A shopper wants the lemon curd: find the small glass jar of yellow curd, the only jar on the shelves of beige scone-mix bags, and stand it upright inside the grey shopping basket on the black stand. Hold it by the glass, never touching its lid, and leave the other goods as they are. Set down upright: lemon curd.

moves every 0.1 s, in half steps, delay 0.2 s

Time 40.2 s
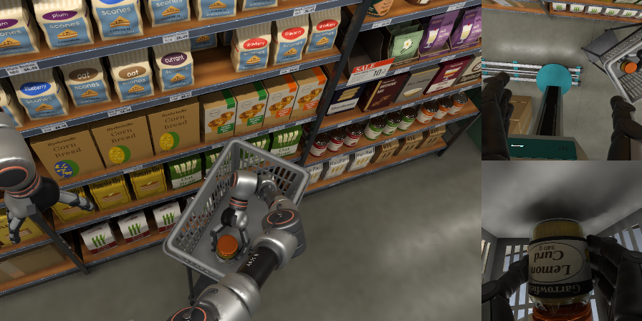C559 R512827364482561423597500477065t500455645i523538647m500538646r477534646e543741346 L415703339500600500593500536126t500576645i523426647m500426647r477426647e339654305

hold
hold
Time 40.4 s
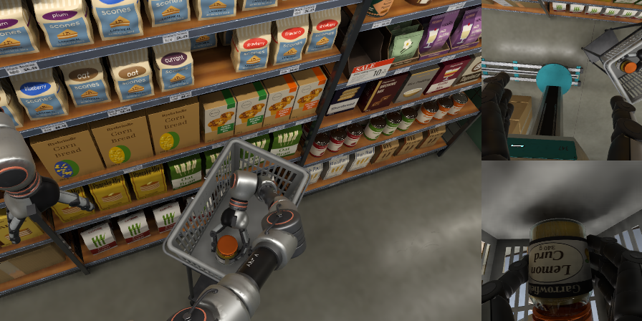C559 R512827364482561423597500477065t500455645i523538647m500538646r477534646e544740346 L415703339500600500593500536126t500576645i523426647m500426647r477426647e339654305

R498498501
R500504500
R500508500
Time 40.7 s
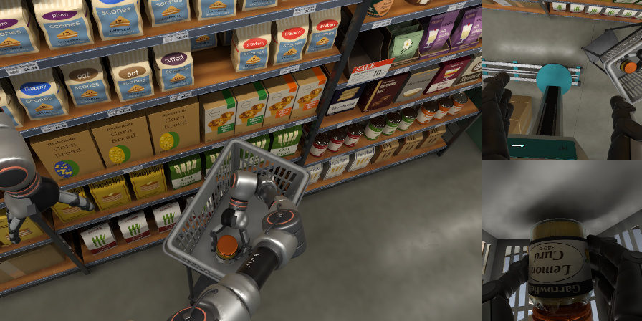C559 R512827364482561423597500477065t500455645i523538647m500538646r477534646e544740347 L415703339500600500593500536126t500576645i523426647m500426647r477426647e339654305

R500508500
R501508502
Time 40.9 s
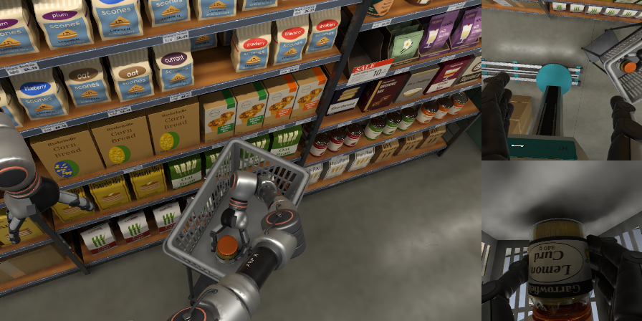C559 R512829364482561423597500477065t500455645i523538647m500538646r477534646e543741347 L415703339500600500593500536126t500576645i523426647m500426647r477426647e339654305

R501508502
R500508500
